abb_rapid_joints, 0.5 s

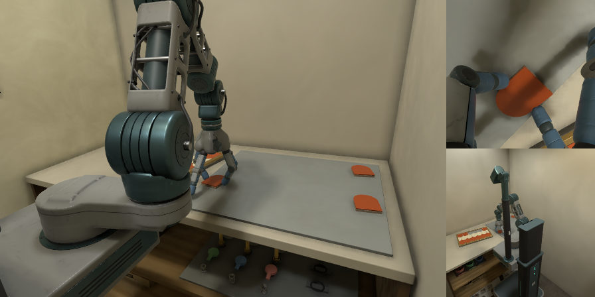R joints 74 -86 20 120 0 40 -69, 436 -90 25, 0 0 -100, 15 99 0, 51, tips 0 -34 157, 113 0 147, 0 36 157, -113 0 147. Torso joints 585. Base. Camera -219 -453 379, 84 43 -33, 43 -90 -5
MoveAbsJ [73.9,-85.8,19.9,119.7,0.1,40.2,-69.3], vmax, fine, tool0;
g_MoveTo 51.4;
Set_thumb [0.0,-34.4,156.6];
Set_index [112.8,0.0,147.4];
Set_middle [0.0,36.0,156.7];
Set_ring [-113.0,0.0,147.2];
Set_torso [585.1];
Set_base [0.0,0.0,0.0];

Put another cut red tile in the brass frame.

MoveAbsJ [69.5,-84.5,16.9,115.8,1.2,47.7,-54.7], vmax, fine, tool0;
g_MoveTo 36.5;
Set_thumb [0.0,-27.4,154.3];
Set_index [105.4,0.0,151.9];
Set_middle [0.0,24.6,153.2];
Set_ring [-106.4,0.0,151.3];
